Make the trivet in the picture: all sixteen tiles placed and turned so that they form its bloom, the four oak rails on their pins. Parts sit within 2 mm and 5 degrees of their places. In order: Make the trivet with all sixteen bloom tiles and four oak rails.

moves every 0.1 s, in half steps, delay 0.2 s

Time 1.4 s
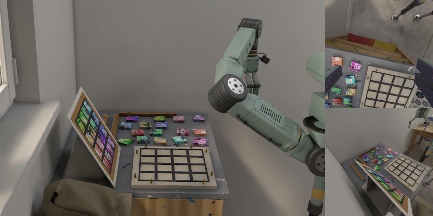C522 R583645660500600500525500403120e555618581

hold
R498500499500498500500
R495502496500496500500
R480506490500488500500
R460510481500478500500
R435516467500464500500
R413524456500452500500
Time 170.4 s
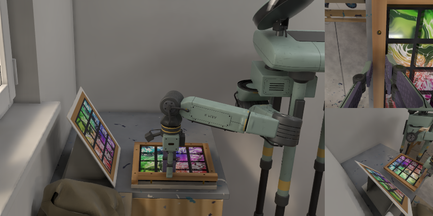C522 R514694594500600500497500600021e602646579

R500518500
R500518500
R500512500
R500508500
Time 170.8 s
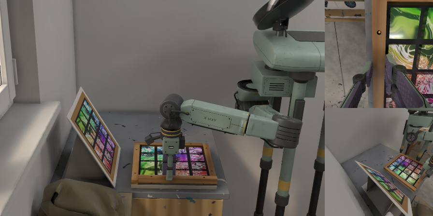C522 R514697594500600500497500600021e602648579

R500504500
R500502500
hold
R500500500500500500500
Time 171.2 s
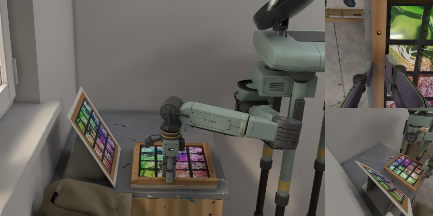C522 R514699594500600500497500600021e602648579

R500500500500500500510
R500500500500500500507
hold
hold
R500498500
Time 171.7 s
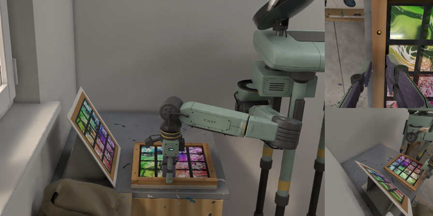C522 R514699594500600500497500600028e602648579

R500488500
R500472500
R501448506
R501428513500500500532
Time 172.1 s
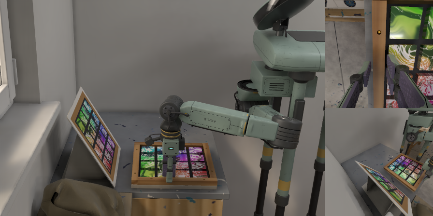C522 R514696594500600500497500600028e602647579

R502410524
R502408534
R503410540
R503424540
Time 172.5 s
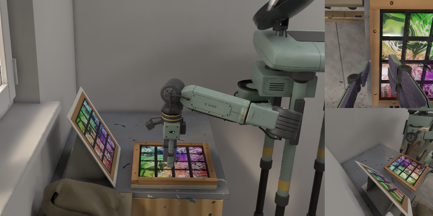C522 R514679599499600500497500600042e601638581

R504442532
R504464525
R502482514
hold
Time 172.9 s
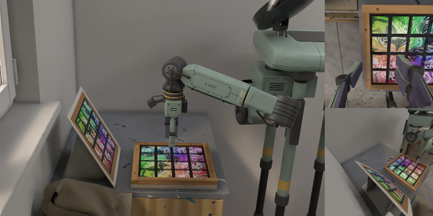C522 R515667605500600500497500600060e599631584

hold
hold
hold
hold
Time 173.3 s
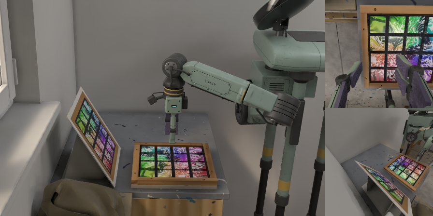C522 R515666606500600500497500600060e599631584

hold
hold
hold
hold
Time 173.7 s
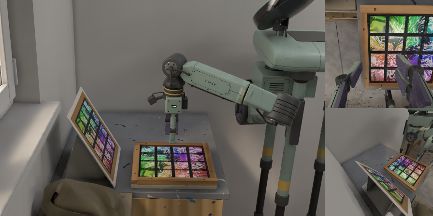C522 R515666606500600500497500600060e599631584

hold
hold
hold
hold
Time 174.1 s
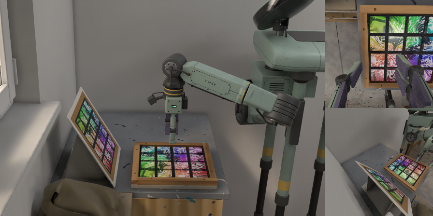C522 R515666606500600500497500600060e599631584

done
